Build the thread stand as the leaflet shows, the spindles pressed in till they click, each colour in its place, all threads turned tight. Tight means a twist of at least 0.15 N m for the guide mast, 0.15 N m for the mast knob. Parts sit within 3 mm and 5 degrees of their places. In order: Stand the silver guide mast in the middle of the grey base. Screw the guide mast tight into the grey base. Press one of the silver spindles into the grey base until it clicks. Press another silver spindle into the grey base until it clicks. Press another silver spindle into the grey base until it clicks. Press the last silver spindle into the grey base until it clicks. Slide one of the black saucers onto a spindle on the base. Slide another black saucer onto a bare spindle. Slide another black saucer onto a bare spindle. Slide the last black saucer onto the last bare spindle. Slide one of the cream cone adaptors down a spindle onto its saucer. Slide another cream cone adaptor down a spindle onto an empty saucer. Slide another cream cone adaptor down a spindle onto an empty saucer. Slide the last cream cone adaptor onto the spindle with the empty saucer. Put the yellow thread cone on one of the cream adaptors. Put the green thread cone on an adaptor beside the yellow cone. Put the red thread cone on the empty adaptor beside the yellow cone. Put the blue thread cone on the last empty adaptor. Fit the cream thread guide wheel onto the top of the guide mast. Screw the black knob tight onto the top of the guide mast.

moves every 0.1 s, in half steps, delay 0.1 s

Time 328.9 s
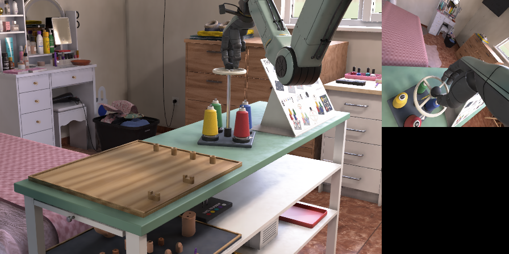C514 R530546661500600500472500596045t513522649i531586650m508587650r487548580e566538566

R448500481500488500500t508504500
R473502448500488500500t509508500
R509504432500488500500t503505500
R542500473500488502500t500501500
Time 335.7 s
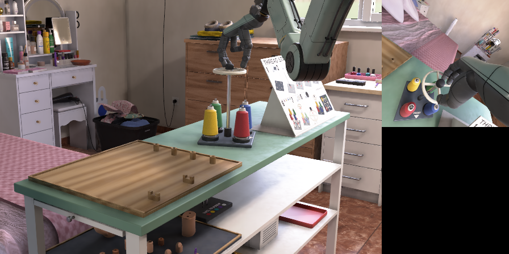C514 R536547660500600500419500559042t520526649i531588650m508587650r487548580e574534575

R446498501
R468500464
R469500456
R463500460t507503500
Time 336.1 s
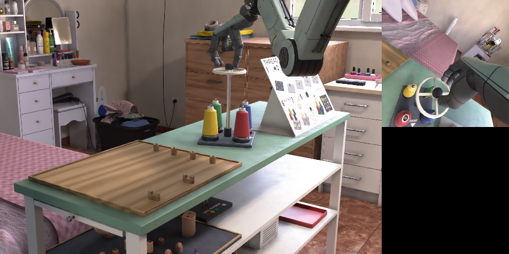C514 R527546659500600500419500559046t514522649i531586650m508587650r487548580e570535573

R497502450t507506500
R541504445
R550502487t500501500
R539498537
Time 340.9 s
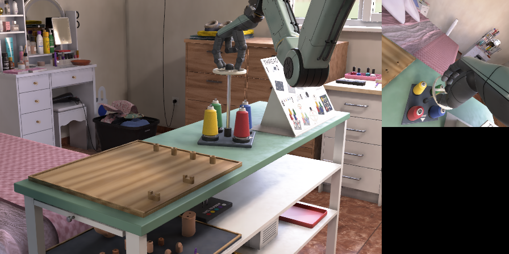C514 R531546652500600501419499559042t520527649i531586650m508589650r487548580e574537570

R526502532
R476500498
R452498481
R470498486
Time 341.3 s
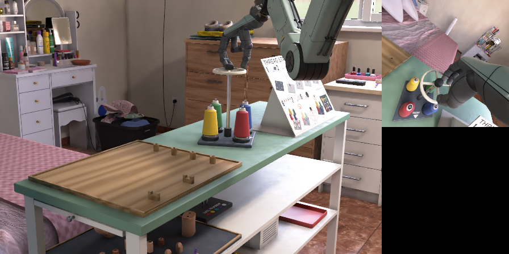C514 R532547657500600500419500559042t520526649i531587650m508587650r487548580e573536572

R492500498
hold
R502500502
hold
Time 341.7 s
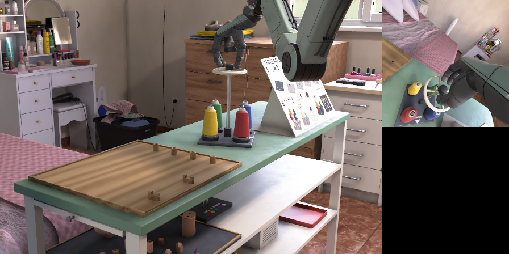C514 R530547656500600500419500559042t520526649i531586650m508587650r487548580e572536571

hold
R496500498
R498500500
hold
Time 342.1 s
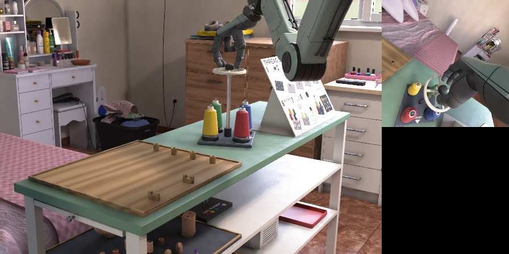C514 R529546656500600500419500559042t520526649i531586650m508587650r487548580e572536571

hold
hold
R500502502t500502500i500498500m500498500
R502504504t500505500i500494500m500495500
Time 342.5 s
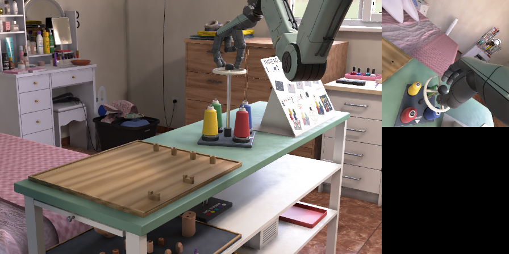C514 R530546656500600500419500559041t520526649i531586650m508587650r487548580e572536571

Rt500505500m500495500
Rt499505500i500494500m500495500
Rt499505500i500494500m500495500
Rt500505500i500494500m500495500
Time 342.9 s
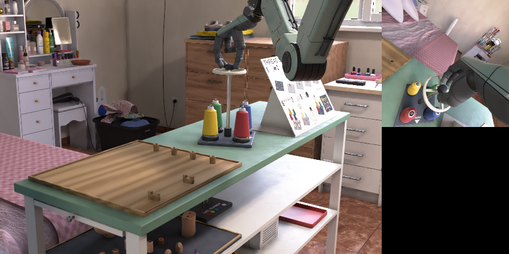C514 R530547657500600500419500559029t520531649i531579650m508580650r487548580e572536572

Rt500505500i500494500m500495500
R500502500t500500499i500494500m500495500
Ri500499500m500495500
R500502500500504500500t500499500m500495500
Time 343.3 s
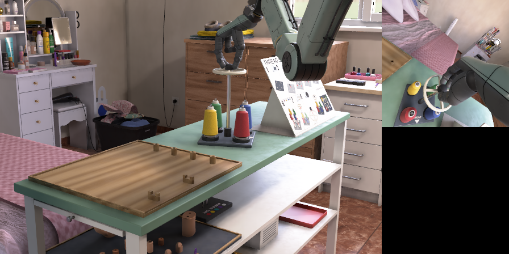C514 R530547656500600500419500559022t519533649i531573651m508574650r487548580e572536571

R500500500500520500500t500501500i500497499m500499500
R500500498500538500500t501515497i499490497m500495497r500500498
R500500498500546500500t503527491i498485495m499489494r500500496
R500500500500548500500t506538485i496481493m499482491
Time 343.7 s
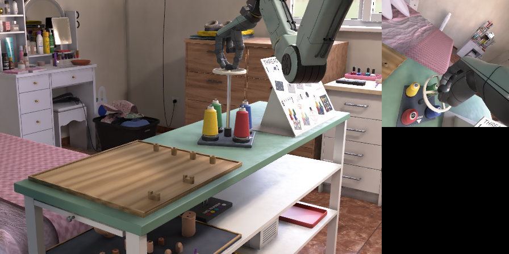C514 R530547656500600500433500574019t518534648i531571650m508573650r487548579e571538567

R500500500500548500500t507533488i496483494m499483492r500500496
R500500500502546500500t507525492i497487495m500486494r500500497
R502500500502546498500r500500497
R502500500500548498500t510527491i498487495m499485493r500501497
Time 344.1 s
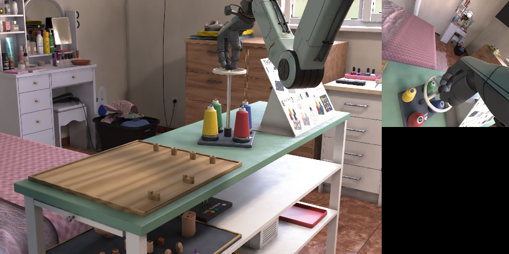C514 R530547656500600501468499595016t514536648i531570650m509573650r487549573e567540563

R502500500500548500500t511531489i497486495m498483492r500501497
R502500500500546500500t513534487i497484494m498481491r500501497
R502500500500548498500t514534486i496484493m499481490r500501497
R502500500500544498500i496483493
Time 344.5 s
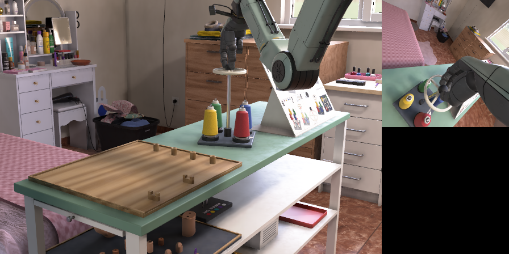C514 R530547656500600500504500600014t514538647i532569650m507573650r487550570e563539562

R500500500500528500500r500501498
hold
hold
R502500500t512525491i497487495m500486493r500501500
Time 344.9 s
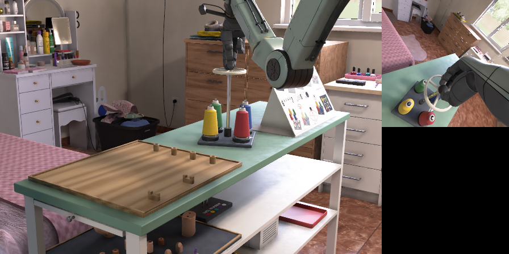C514 R530547656499600500516500599014t514538647i531569650m507573650r487551568e561539562

R502498500t504509498i499496498m500495498r500500501
Rt500499500i500501500m499500500
Rm499500500r500499500
Ri499501500m500501500
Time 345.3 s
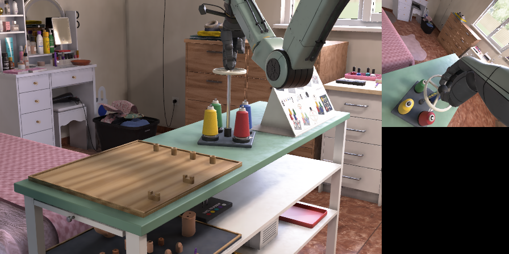C514 R530547656500600500516500599018t513535647i532571650m507574650r487551568e561539562

R500498500t501500500
Rt500498500i500502500m500503500
R500498500500494500500t502494500i500509499m500506499r500499503
R500500500500468500500t505490501i500515500m500509500r500499506
R500500500500440500500t505493501i499513500m501508500r500498509
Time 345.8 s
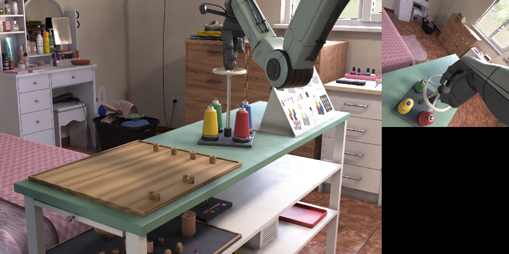C514 R530547656500600500505500600031t515530648i532580649m507580650r487549571e562539562

R502500500500428500500t503497501i499506501r500499507
R502500500500432500500t502500500i499500500r500500505
R500500500500458502500t501501500r500500503
R500498500i500499500
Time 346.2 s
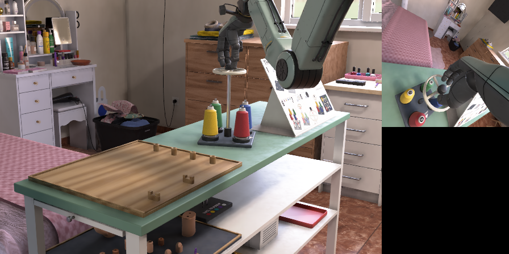C514 R530547657500600500461500592039t519527648i530585650m508585650r487549579e568539564

hold
R500500498500500500500
Rt500501500i500498500m500498500
R500502502t500504500i500495500m500495500
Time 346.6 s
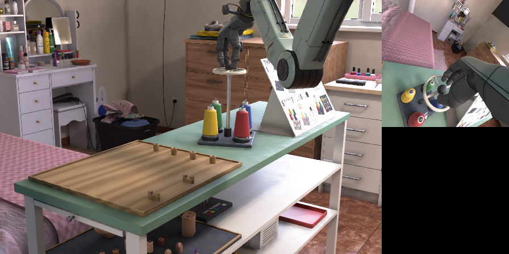C514 R530546656500600500460500592038t519527648i531585650m508585650r487548579e568540564

R500504504i500495500m500495500
R500504502t500504500i500495500m500495500
Rt500504500i500495500m500495500
Rt501500500i500495500m500495500
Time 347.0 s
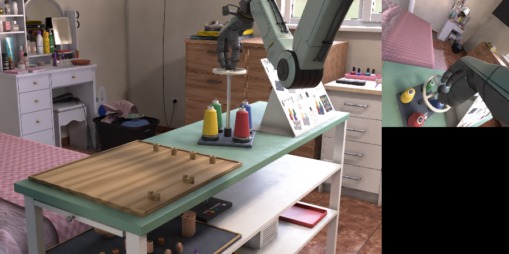C514 R530547657500600500460500592027t519532648i531578650m508578650r487548579e568540564

Rt500498500i500495500m500495500
Ri500495500m500495500
Ri500494500m500495500
Ri500494500m500495500
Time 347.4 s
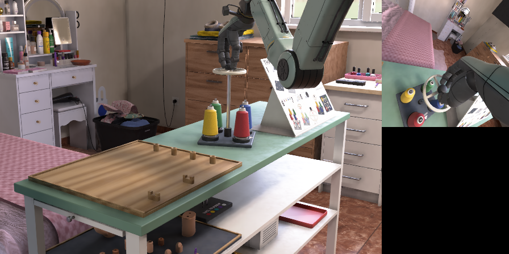C514 R530547657500600500460500592023t519530649i531572651m508572650r487548579e568540564

R500500498500504500500i500500499m500494499
R500500498500520500500t501508499i499496498m500497498
R500500498500538500500t502523494i498489496m499491495r500501497
R500500498500548500500t504535489i497483494m499485492r500500496
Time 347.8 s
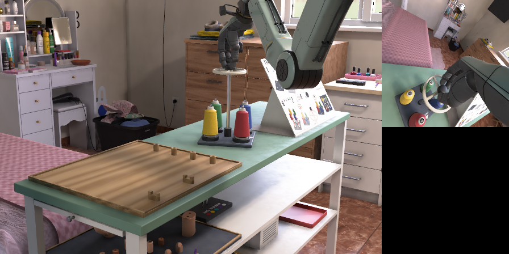C514 R530547657499600500475500597019t518532648i531570650m508571650r487549579e566540563

R500500498500550500500t504528491i498486495m499486493
R500500498500550498500t506526492r500500497
R500500498500546498500t508529490i497486494m498483491r500500497
R500500500500528498500t511531489i496484494m499481491r500500497
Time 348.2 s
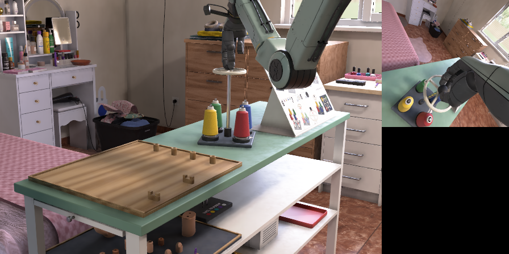C514 R530547657499600500512500599015t513535647i531568649m508571650r487549574e561539562

Rt513533488i496484494m499480490r500501497
Rr500501497
Rt515533487i496485493r500501497
Rt511525492i497489495m498485492
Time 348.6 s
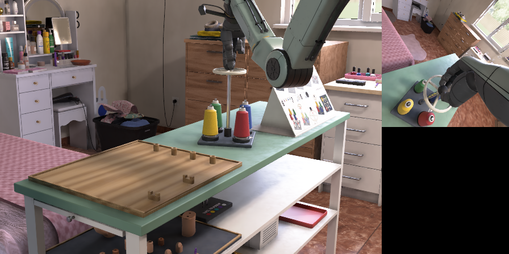C514 R530547657500600500516500599015t512535647i531567649m509571650r487550570e561539563

R502498498t504509499i499496499m499495498r500500501
R502496498t500499500i501500500m501500500
Ri500501500m501500500
Rt500499500m500500499
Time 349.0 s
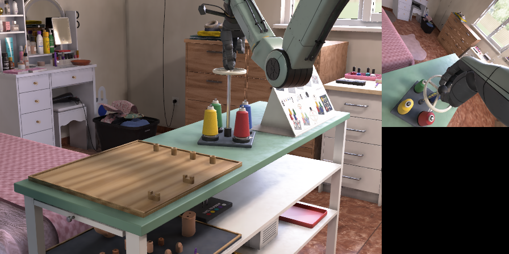C514 R530547657500600500516500599018t512534648i532569650m510573651r487550571e561539563

Rt500499500i499501500
Rt500497500i499502500m500502500
Rt502495500i500508499m500508499r500499503
Rt505492500i500516499m499513499r500499505
Rt506494501i499517500m499510500r500499506
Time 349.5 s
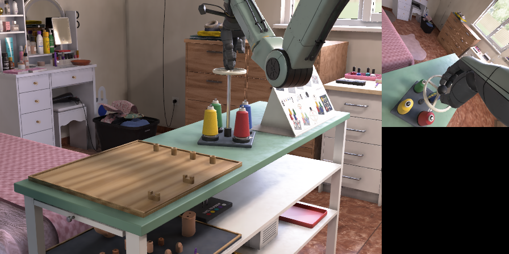C514 R530547657500600500516500599028t513530648i531575649m509578650r487549573e561539563

Rt504497501i499508501m499504501r500500505
Rt503501501i499500501
Rm500499500r500500502
R500500502
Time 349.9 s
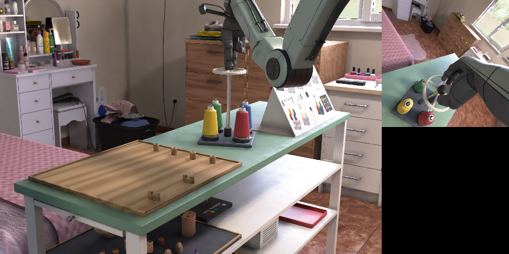C514 R530547657500600500516500599040t519526649i530586650m508585650r487549579e561539563

hold
hold
hold
R500476500t500497500i500503500m500503500
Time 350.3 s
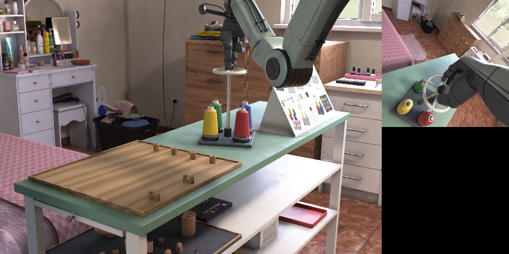C514 R530546657500600500516500599039t519527649i530585650m508585650r487548579e561538563

R504452496t500494500i500507500m500507500
R526450482504498502500t500490500i500510500m500510500
R548460467506494502500t500489500i500511500m500511500
R563472455506492500500t500488500i500511500m500511500
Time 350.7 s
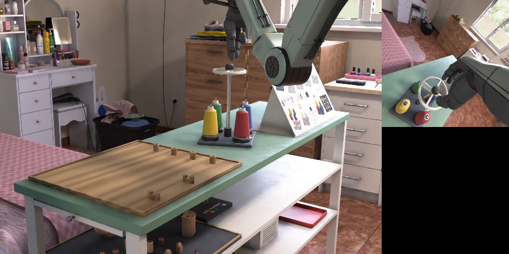C514 R535537653499600503514497599058t519518649i530595650m508595650r487548579e562539563

R569484449506490498500t500492500
R567494453506490498500
R559498457504492500500
R551498461502494498500
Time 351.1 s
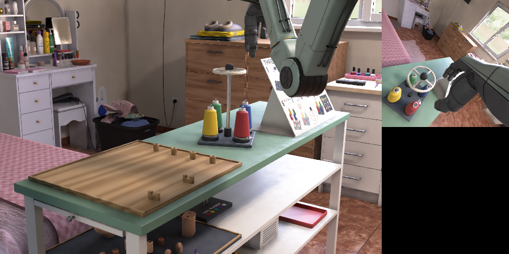C514 R550534643499600509507491599073t519510649i530602650m508602650r487548579e571545555

R544498467502496498500
R536500474502496498500
R528500480
R516500488
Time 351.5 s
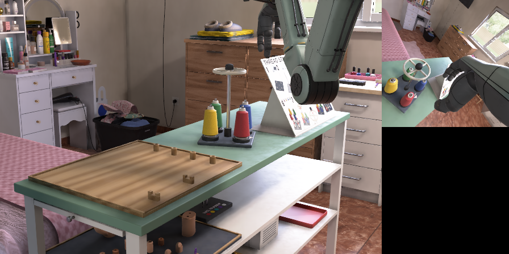C514 R558534637500599510504490599073t519510649i530602650m508602650r487548579e575547549

R504500498500500500500
hold
hold
hold
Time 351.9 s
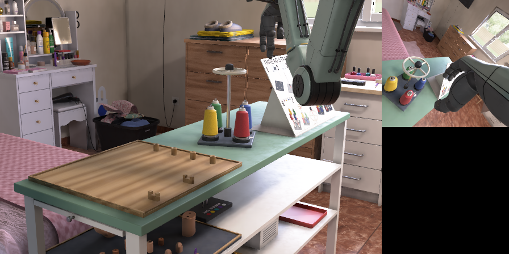C514 R559534637500599510504490599073t519510649i530602650m508602650r487548579e575547549

hold
hold
hold
hold
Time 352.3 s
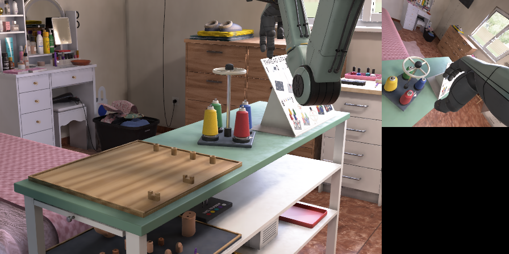C514 R559534637500599510504490599073t519510649i530602650m508602650r487548579e575547549

hold
hold
hold
hold
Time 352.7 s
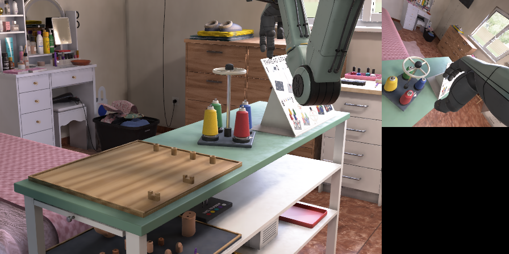C514 R559534637500599510504490599073t519510649i530602650m508602650r487548579e575547549

done
